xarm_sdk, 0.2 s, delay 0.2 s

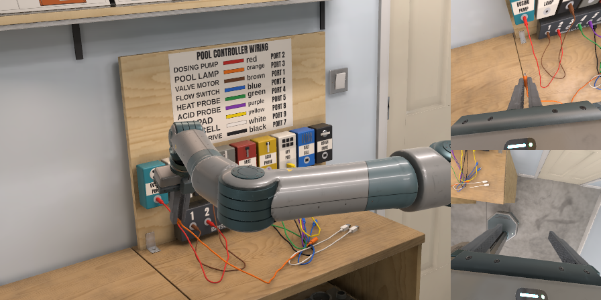R 424 -376 560, 0 0 -100, 0 -100 0, 128. L 612 585 200, 42 -5 -91, -10 -99 0, 10. Base. Camera -643 1184 783, 82 -49 -29, -53 -85 -5
right.set_servo_cartesian([424.4, -376.3, 560.0, 180.0, 0.1, -0.1])
right.set_gripper_position(850)
left.set_servo_cartesian([612.1, 584.6, 200.2, 179.9, -24.9, -5.9])
left.set_gripper_position(68)
base.move(0.0, 0.0, 0.0)

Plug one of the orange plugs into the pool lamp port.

right.set_servo_cartesian([424.3, -376.3, 560.4, 180.0, 0.1, -0.1])
left.set_servo_cartesian([685.7, 529.6, 193.5, 180.4, -25.2, -3.6])
left.set_gripper_position(0)
base.move(0.1, -0.1, 0.0)
